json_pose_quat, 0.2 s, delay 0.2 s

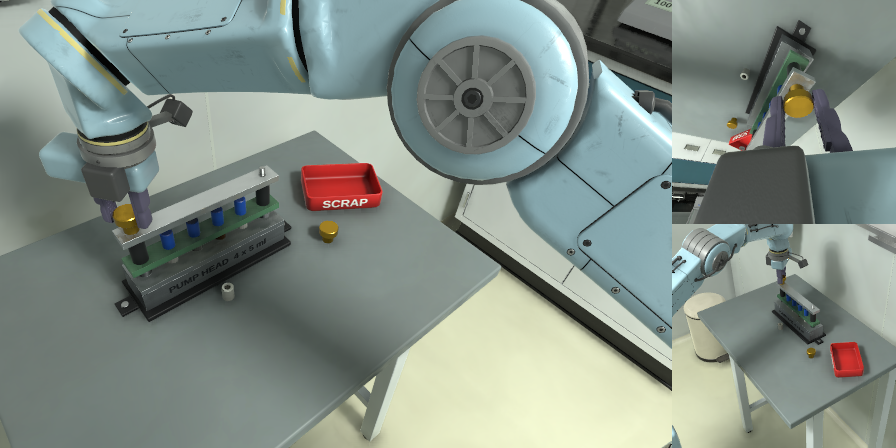R 713 226 150, 0 0 -100, 77 63 0, 28. Camera 297 335 527, 50 -52 -69, -65 -75 8
{"arm": {"position": [0.713, 0.226, 0.150], "rotation": [0.000, -0.428, -0.904, -0.001], "gripper": 0.028}}

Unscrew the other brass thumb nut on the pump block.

{"arm": {"position": [0.718, 0.222, 0.149], "rotation": [0.000, -0.251, -0.968, 0.000], "gripper": 0.040}}
